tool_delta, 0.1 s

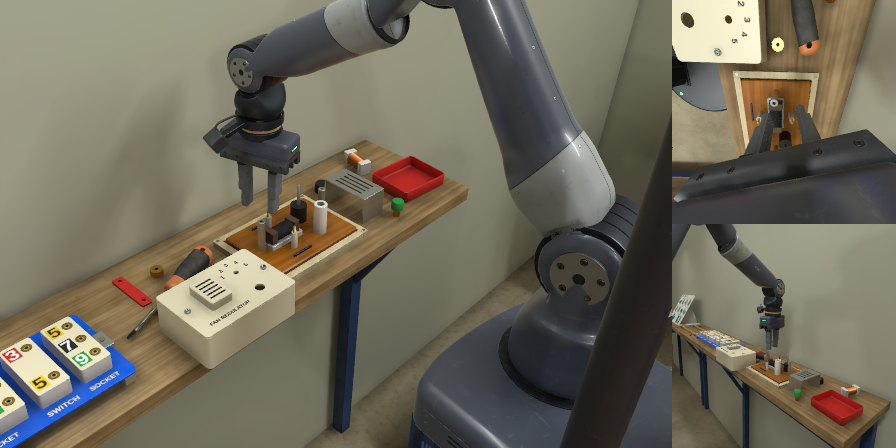R -91 621 947, -1 100 0, -91 -1 41, 35. Base. Camera 720, 2 57 82, 100 -4 0

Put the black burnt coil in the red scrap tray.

R469478509500500525500 B500500500
